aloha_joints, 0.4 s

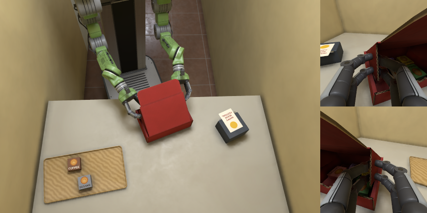R joints -3 -29 50 96 36 -52 84, 609 -103 114, 91 31 -26, 32 -95 -1, 0, tips 19 -6 145, 18 9 145, -18 8 146, -18 -7 146. L joints -5 -20 30 113 24 -56 97, 596 122 115, 94 -20 -26, -20 -98 0, 0, tips 18 7 144, 18 -8 145, -18 -6 145, -18 9 147. Torso joints 577. Base. Camera 1113 -237 1288, -40 18 -90, 33 94 5
[-0.090, -0.358, 0.518, 1.973, 0.411, -0.974, 1.701, 0.00, 0.018, 0.007, 0.144, 0.018, -0.008, 0.145, -0.018, -0.006, 0.145, -0.018, 0.009, 0.147, -0.054, -0.502, 0.866, 1.677, 0.626, -0.916, 1.464, 0.00, 0.019, -0.006, 0.145, 0.018, 0.009, 0.145, -0.018, 0.008, 0.146, -0.018, -0.007, 0.146, 0.577, 0.000, 0.000, 0.000]

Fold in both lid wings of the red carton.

[-0.090, -0.350, 0.517, 1.959, 0.423, -0.988, 1.694, 0.02, 0.018, 0.008, 0.145, 0.018, -0.010, 0.146, -0.018, -0.008, 0.145, -0.018, 0.010, 0.147, -0.056, -0.492, 0.865, 1.664, 0.632, -0.927, 1.457, 0.01, 0.019, -0.007, 0.145, 0.018, 0.010, 0.145, -0.018, 0.009, 0.146, -0.018, -0.009, 0.146, 0.577, 0.000, 0.000, 0.000]
